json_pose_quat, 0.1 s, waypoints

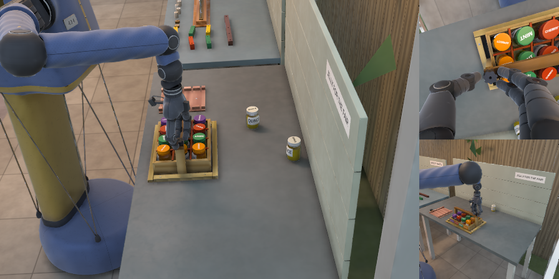R 657 -364 159, -1 0 -100, 4 100 0, 32, tips 0 -28 177, 15 27 178, -15 27 178. Base. Camera 1214 -1734 1185, -25 78 -58, 96 27 -6
{"arm": {"position": [0.657, -0.364, 0.159], "rotation": [0.003, -0.018, -1.000, 0.000], "gripper": 0.032, "thumb": [0.000, -0.028, 0.177], "index": [0.015, 0.027, 0.178], "middle": [-0.015, 0.027, 0.178]}, "base": [0.000, 0.000, 0.000]}

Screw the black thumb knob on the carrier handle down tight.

{"arm": {"position": [0.658, -0.363, 0.159], "rotation": [0.003, 0.185, -0.983, 0.000], "thumb": [0.000, -0.028, 0.176], "index": [0.015, 0.026, 0.178], "middle": [-0.015, 0.026, 0.178]}}
